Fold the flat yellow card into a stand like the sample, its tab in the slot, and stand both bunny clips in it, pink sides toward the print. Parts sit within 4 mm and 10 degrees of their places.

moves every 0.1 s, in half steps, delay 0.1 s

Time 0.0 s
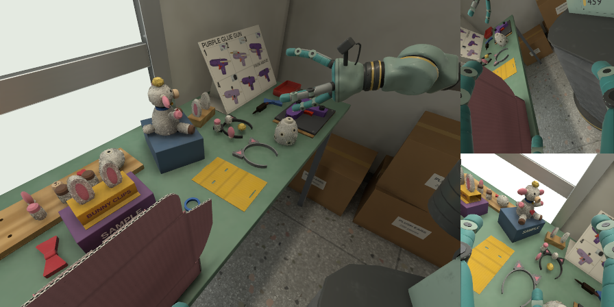C541 R538559378410531532536510593142t500418647i571541647m429541647e660550348 L493570247552550569580502439142t500582647i571459647m429459647e478591160

R502496498 L502498498
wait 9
Lt500492503i496502502m504502502
Lt500463510i487506506m512507506
Lt500431507i466516510m532519510
Lt500408489i448526507m550530507
Lt500421476i458521504m540524504
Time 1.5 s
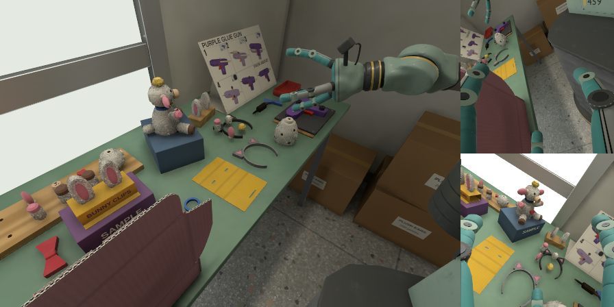C541 R538559378410531532536510593142t500418647i571541647m429541647e660550348 L493570247552550569580502439109t500549656i560464652m440465652e478591160

Lt500452478i474513500m525515501
Lt500481488
Li492504498m508505498
Lt500504503i492506491m513507490
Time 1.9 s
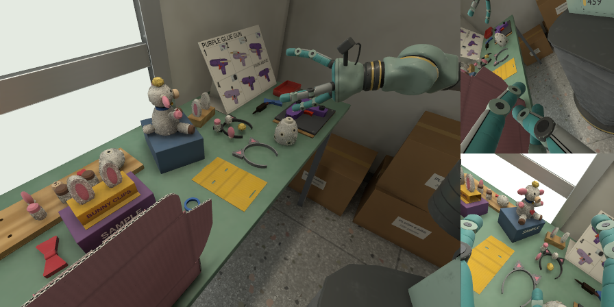C541 R538559378410531532536510593142t500418647i571541647m429541647e660550348 L493570247552550569580502439036t500472634i519484656m477488657e478591160

Lt500517510i494507474m508504473
Lt500525512i499505459m502501458
Lt500521509i507499462m492495462
Lt500520509
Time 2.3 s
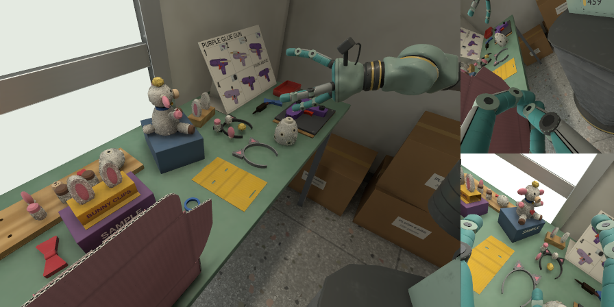C541 R538559378410531532536510593142t500418647i571541647m429541647e660550348 L493570247552550569580502439013t500479638i511494635m490497634e478591160

Lt500513506i501497490m501498487
Lt500506502i502498497m498498497
Li501499498m499499499
B499498501
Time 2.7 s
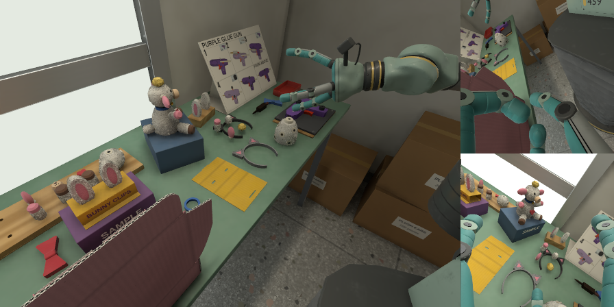C541 R538559378410531532536510593142t500418647i571541647m429541647e660550348 L493570247552550569580502439008t500498646i515491610m485492609e478591160

Lt500501500i501500499m499499499 B496492504
B493485507
B489477511
B486469515
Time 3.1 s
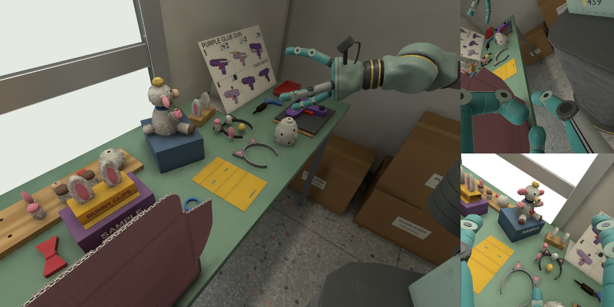C541 R538558379410531531536509593142t500418647i571541647m429541647e661550351 L494570248551550570580502440009t500500647i516490608m483491608e481591162

B483462518
B480456521
B478451524
B476446527
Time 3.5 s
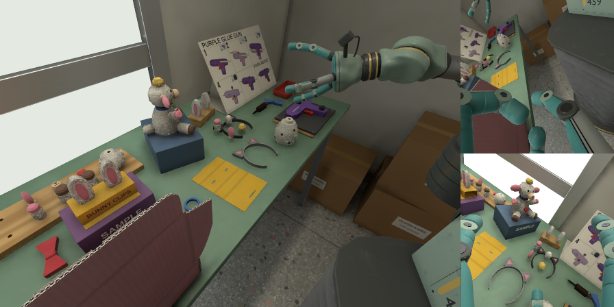C541 R542559389409531527532509594142t500418647i571541647m429541647e666550368 L504570255548550572583502444010t500500647i517490608m483490608e496591170

B474442528
R502500502 B473438529
B472436531
B471435532
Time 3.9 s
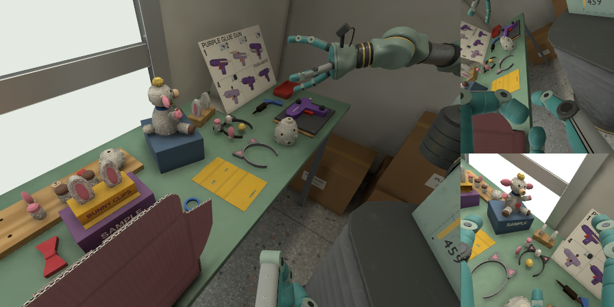C541 R547559408407531519523509597142t500418647i571541647m429541647e671550396 L521570272541550576588502452010t500500647i517490608m483490608e518591184

B471435532
B471435531
B472437530
B473440529
